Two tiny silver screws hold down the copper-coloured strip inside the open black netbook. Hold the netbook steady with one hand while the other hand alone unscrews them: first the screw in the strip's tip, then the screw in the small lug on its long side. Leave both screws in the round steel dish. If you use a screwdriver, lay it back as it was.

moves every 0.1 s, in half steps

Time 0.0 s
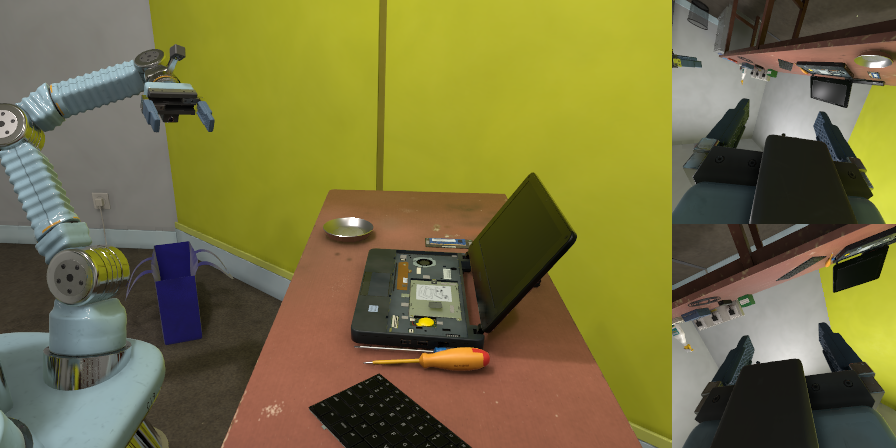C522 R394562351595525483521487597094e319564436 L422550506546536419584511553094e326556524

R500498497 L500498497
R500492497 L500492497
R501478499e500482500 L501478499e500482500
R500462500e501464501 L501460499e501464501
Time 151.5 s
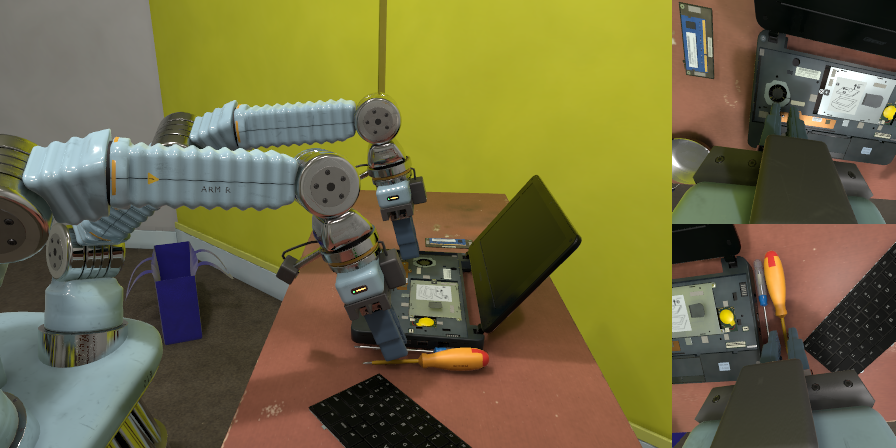C522 R514597390538593498494500400014e413540372 L526595453525597497486500401013e432551461

R473446524503470492500
R479458533505456487500
R483472537508448485497
R488486541508446485500
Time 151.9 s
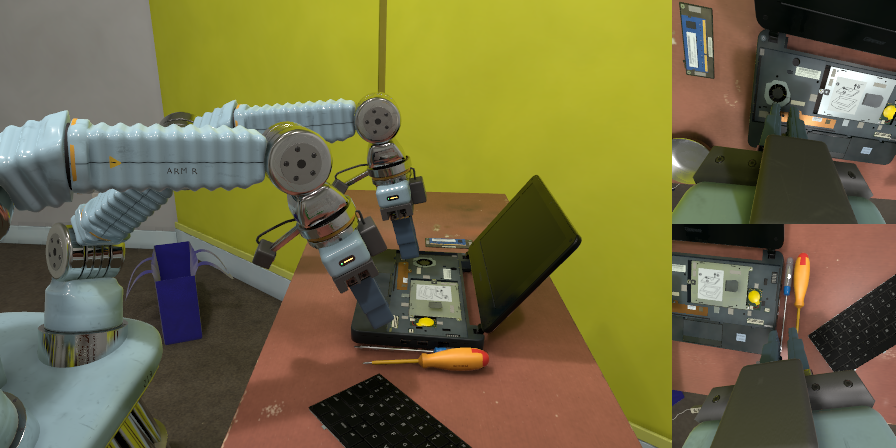C522 R510589395543590509516502401014e407536367 L526595453525597497486500401013e432551461

R490490539506446483497
R493496539506446483500
R496500537508444485493
R499508534508446485500
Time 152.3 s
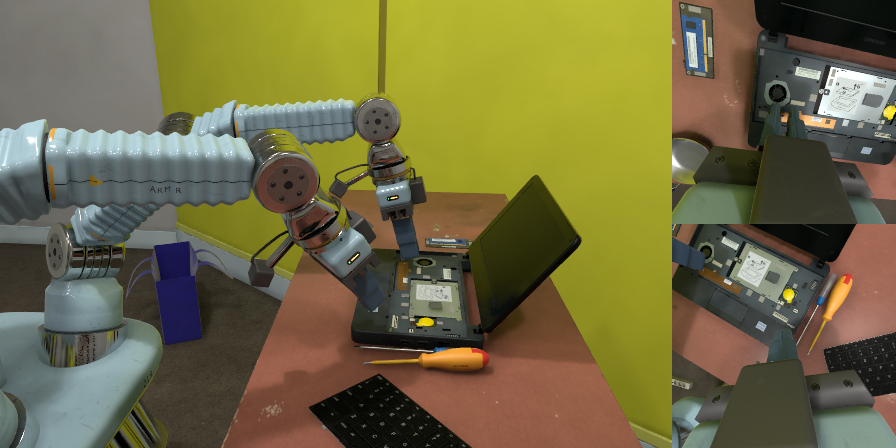C522 R508588403545584532555502417000e405537361 L526595453525597497486500401013e432551461

R500516533508452485500
R499522525506466489500
R501524516503480494500
R502524509
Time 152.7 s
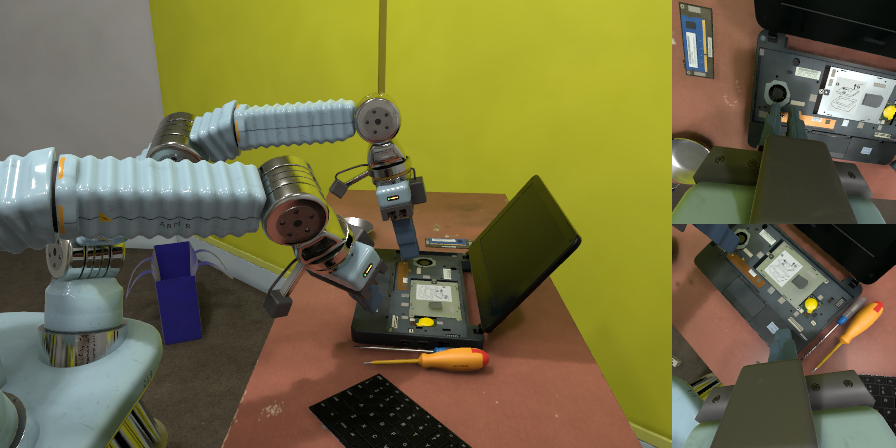C522 R508592408541579546574500433000e408541357 L526595453525597497486500401013e432551461

R503520506
R500514503
R500508500
hold
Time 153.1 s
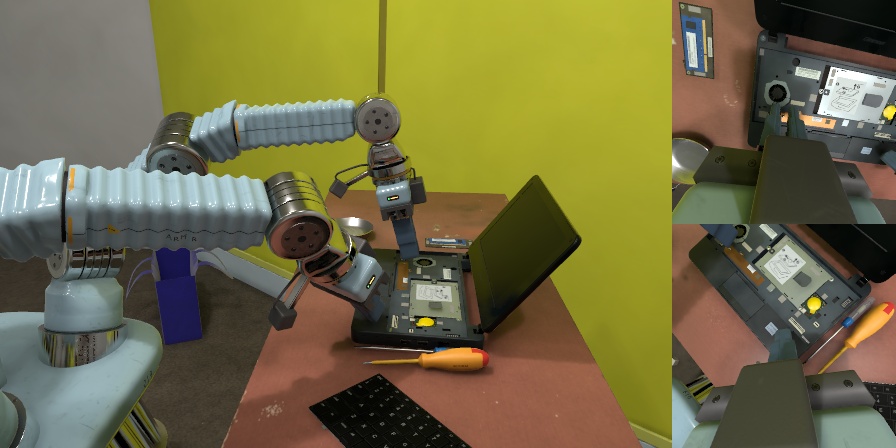C522 R509596409541579546575500434000e409542357 L526595453525597497486500401013e432551461

R500502500
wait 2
L499500501
L500504500
L499508499
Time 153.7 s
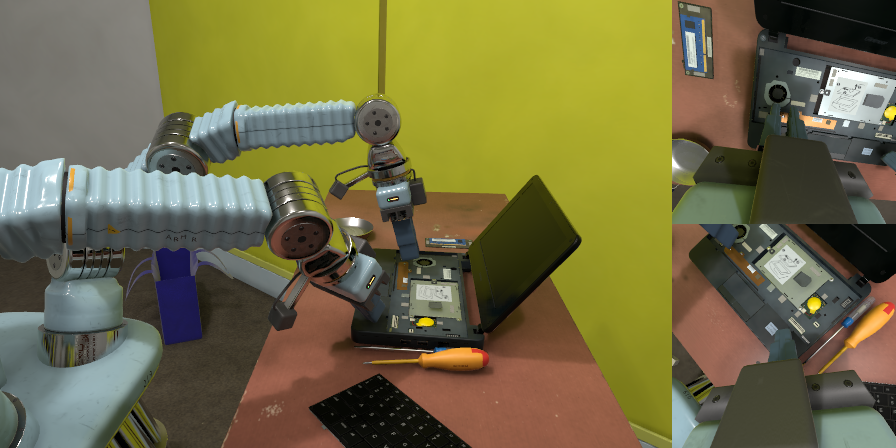C522 R509596409541579547575500434000e409542356 L526595453525597497486500401013e432551461

L499512499
L499512499
L500510500
L499506501
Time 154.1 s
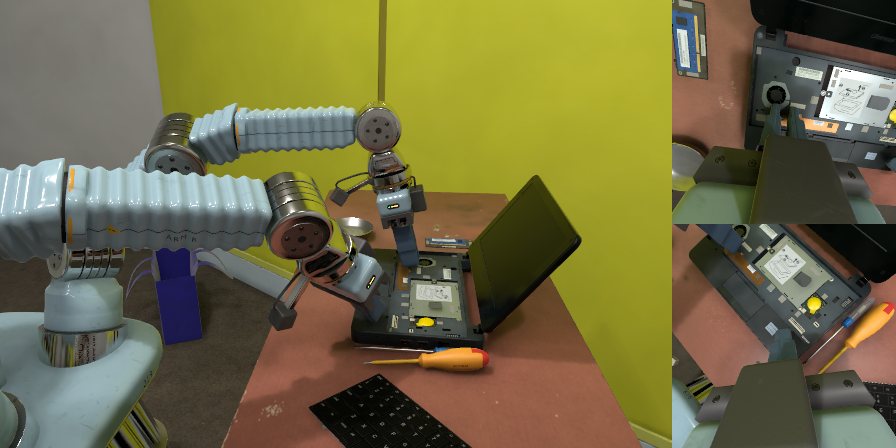C522 R509596409541579547575500434000e409542356 L526598452525597497486500401013e432551461

hold
L499500501
hold
L499500501500500500487
hold
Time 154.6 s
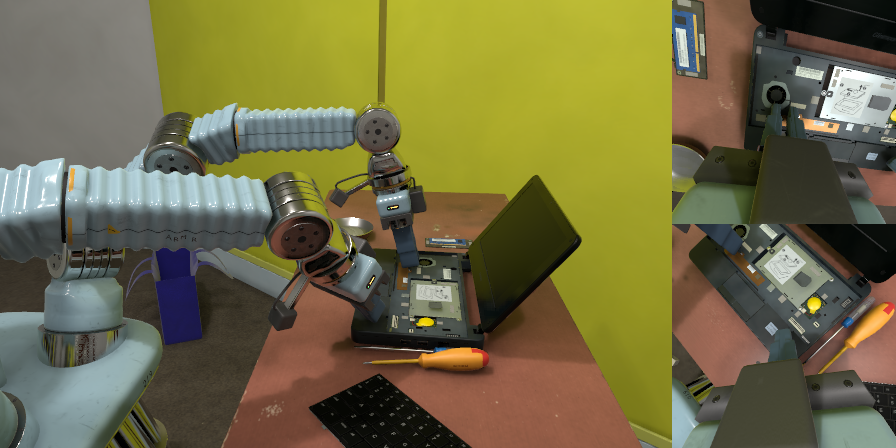C522 R509596409541579547575500434000e409542356 L526598452525597497486500401005e432551461

hold
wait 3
L500496503
L500494503
L499486501
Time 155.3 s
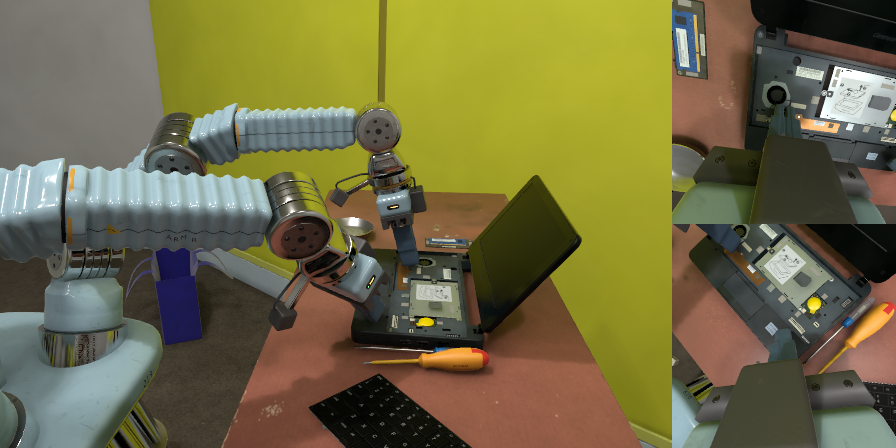C522 R509596409541579547575500434000e409542356 L526598452525597497486500401003e432551461

L499478501
L494458508
L488446519
L471454545
